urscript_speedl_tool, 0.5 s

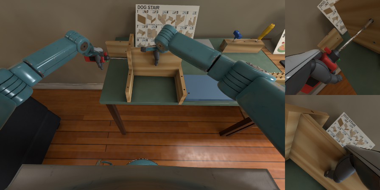R 77 431 523, 0 100 2, 5 -2 100, 11, tips 16 23 124, 21 49 125, 5 50 125. L -240 468 530, 0 100 -5, -7 -5 -100, 0, tips 20 -24 126, 20 -37 102, 5 -34 91. Base. Camera 1366, 0 83 56, 100 0 0

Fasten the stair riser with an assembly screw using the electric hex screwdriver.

speedl(in_tool([0.000, 0.000, 0.000, 0.00, 0.00, 0.00]), a=5) # right
rq_move(255) # right
set_thumb([0.000, 0.000, 0.000]) # right
set_index([0.000, 0.000, 0.000]) # right
set_middle([0.000, 0.000, 0.000]) # right
speedl(in_tool([0.005, -0.001, 0.000, 0.00, 0.00, 0.00]), a=5) # left
rq_move(255) # left
set_thumb([0.000, 0.000, 0.000]) # left
set_index([0.000, 0.000, 0.000]) # left
set_middle([0.000, 0.000, 0.000]) # left
set_base([0.000, 0.000, 0.000])
